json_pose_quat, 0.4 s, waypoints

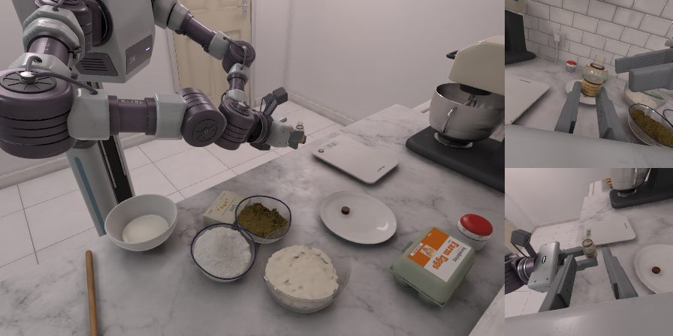R 582 -207 176, 52 74 -42, 82 -58 0, 44. L 611 -186 132, 82 -57 -1, -57 -82 0, 25. Camera 564 -879 542, -9 81 -58, 99 12 1
{"right": {"position": [0.582, -0.207, 0.176], "rotation": [0.248, -0.749, -0.387, -0.477], "gripper": 0.044}, "left": {"position": [0.611, -0.186, 0.132], "rotation": [0.212, 0.676, -0.214, 0.672], "gripper": 0.025}}

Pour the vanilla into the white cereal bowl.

{"right": {"position": [0.584, -0.203, 0.172], "rotation": [0.248, -0.749, -0.386, -0.477]}, "left": {"position": [0.610, -0.187, 0.133], "rotation": [0.212, 0.676, -0.214, 0.673], "gripper": 0.020}}
